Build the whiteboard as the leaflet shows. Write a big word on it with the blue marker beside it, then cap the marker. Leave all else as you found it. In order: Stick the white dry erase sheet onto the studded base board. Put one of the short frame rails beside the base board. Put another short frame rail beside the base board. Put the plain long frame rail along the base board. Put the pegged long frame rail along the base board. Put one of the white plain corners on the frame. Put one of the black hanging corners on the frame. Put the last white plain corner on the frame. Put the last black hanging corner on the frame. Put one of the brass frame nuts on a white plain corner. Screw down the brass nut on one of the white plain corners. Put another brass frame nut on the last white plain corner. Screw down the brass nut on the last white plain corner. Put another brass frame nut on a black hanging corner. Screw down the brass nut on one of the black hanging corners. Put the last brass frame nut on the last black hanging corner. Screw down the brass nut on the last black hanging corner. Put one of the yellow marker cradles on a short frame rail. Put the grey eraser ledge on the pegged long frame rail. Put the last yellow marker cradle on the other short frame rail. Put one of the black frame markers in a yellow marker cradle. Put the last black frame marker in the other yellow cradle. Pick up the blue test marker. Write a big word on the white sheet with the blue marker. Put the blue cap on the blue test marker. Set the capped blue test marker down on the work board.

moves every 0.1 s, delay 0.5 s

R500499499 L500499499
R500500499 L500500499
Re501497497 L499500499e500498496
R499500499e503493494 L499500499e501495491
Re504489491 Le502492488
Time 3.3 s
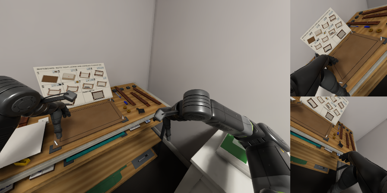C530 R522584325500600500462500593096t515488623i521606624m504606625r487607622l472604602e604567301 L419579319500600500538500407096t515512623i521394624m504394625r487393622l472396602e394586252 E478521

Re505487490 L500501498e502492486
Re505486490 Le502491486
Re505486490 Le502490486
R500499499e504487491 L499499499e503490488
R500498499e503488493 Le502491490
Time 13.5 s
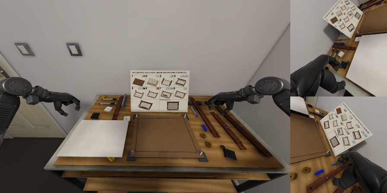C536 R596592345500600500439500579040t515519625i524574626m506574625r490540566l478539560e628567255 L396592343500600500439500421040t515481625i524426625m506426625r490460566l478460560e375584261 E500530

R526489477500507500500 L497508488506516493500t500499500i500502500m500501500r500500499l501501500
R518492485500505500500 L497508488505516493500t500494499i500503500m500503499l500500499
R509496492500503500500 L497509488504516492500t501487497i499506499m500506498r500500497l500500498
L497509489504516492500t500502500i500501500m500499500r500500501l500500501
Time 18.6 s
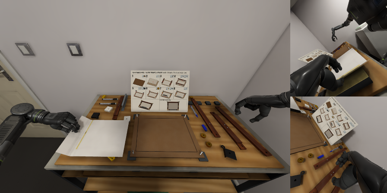C536 R617584328500600500456500590040t515519625i524574626m506574625r490540566l478539560e635556233 L403610325549587500413549501021t514471623i524434625m506434625r490460566l478461560e375590256 E500530

Li500504500m500505500
Li500504500m500505500
Li500504500m500504500
Li500504500
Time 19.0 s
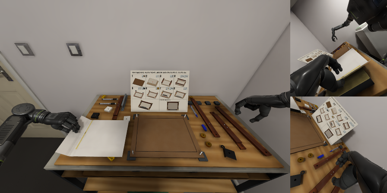C536 R617584328500600500456500590040t515519625i524574626m506574625r490540566l478539560e635556233 L404610325550587500413550501020t515476624i524440625m506442625r490460566l478461560e375591256 E500530

Li500505500
Lt500492499i500501499m500502498l501500499
Lt502479495i498506497m499508495r500499498l501500498
Lt504466487i497512493m498514491r500500497l501500497
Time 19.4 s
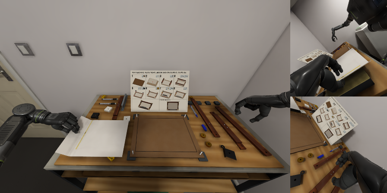C536 R617584328500600500456500590040t515519625i524574626m506574625r490540566l478539560e635556233 L404610325550587500413550501016t515477624i524444625m506448626r490460566l478461560e375591256 E500530

Lt505462481i496517491m498517489r500500497
Lt504468484m498518489r500500497l501500497
Li496514493m497519489r500500497
Lr500500497l500500498
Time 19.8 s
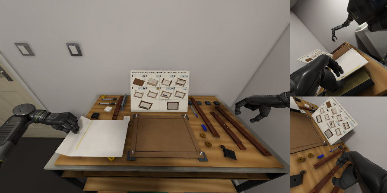C536 R617584328500600500456500590040t515519625i524574626m506574625r490540566l478539560e635556233 L404610325550587500413550501012t515476624i524449625m506450625r490460566l478461560e375591256 E500530

Lt504468483i497514493r500500497l500500498
Ll500500498
Lr500499497l500499498
hold
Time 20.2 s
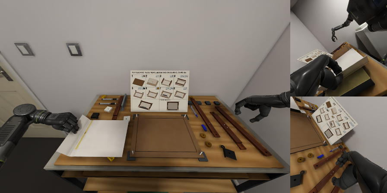C536 R617584328500600500456500590040t515519625i524574626m506574625r490540566l478539560e634556233 L404610325550587500413550501000t516463622i522453622m506453623r490460562l479461556e375591256 E500530

hold
L501497499m497518487r500499499l500499498
L503494499
L504490499
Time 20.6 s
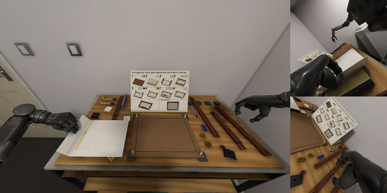C536 R617584328500600500456500590040t515519625i524574626m506574625r490540566l478539560e635556233 L404610325550586500414550501000t515464622i522454623m506454624r490460558l479460553e375591256 E500530

L506485499i496513493r499499499
L508482499
L508482499
L509481499
L509481499500500500500e497493501
